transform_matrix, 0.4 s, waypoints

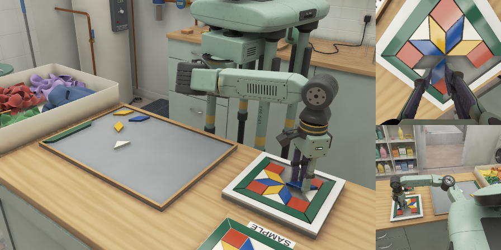R 470 512 48, -1 0 -100, -58 -82 0, 30. Base. Camera 1187 822 576, -62 -64 -46, -72 69 1
matrix: 0.815 -0.579 -0.005 0.470 -0.579 -0.815 0.003 0.512 -0.006 0.000 -1.000 0.048; gripper: 0.030
base: 0.000 0.000 0.000

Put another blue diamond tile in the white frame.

matrix: 0.815 -0.579 -0.005 0.469 -0.579 -0.815 0.004 0.515 -0.006 0.000 -1.000 0.045; gripper: 0.026
